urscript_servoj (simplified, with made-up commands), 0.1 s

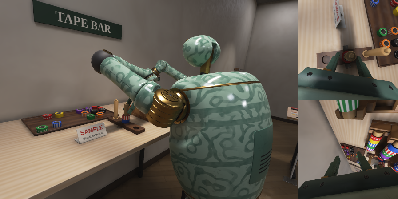R joints 104 27 -58 69 -110 90 80, 699 -92 186, 29 67 -69, -83 -18 -53, 52. L joints 134 21 -107 112 -125 131 116, 472 154 88, 9 50 -86, 98 -18 0, 50. Torso joints 170. Base. Camera -224 604 345, 74 -63 -22, -63 -77 8
right: servoj([1.8093, 0.4799, -1.0068, 1.2031, -1.9228, 1.5748, 1.3965])
right: rq_move(134)
left: servoj([2.3316, 0.3663, -1.8725, 1.9510, -2.1802, 2.2895, 2.0305])
left: rq_move(139)
set_torso([0.170])
set_base([0.000, 0.000, 0.0000])

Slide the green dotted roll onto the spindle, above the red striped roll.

right: servoj([1.8103, 0.4766, -1.0084, 1.2009, -1.9243, 1.5745, 1.3976])
left: servoj([2.4475, 0.4270, -1.8752, 1.9482, -2.1401, 2.3043, 1.8799])
set_base([0.000, 0.000, -0.0002])
